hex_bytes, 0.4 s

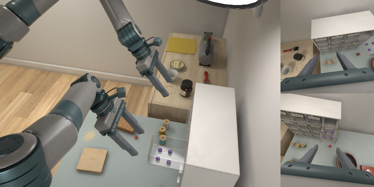R -18 669 483, 56 82 -13, -24 0 -97, 80. L 102 634 725, 56 82 -14, -24 0 -97, 80. Camera 726, -1 68 73, 100 1 0

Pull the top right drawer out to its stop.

81C7F75BF8008008005F67FB8007F78008008005F4
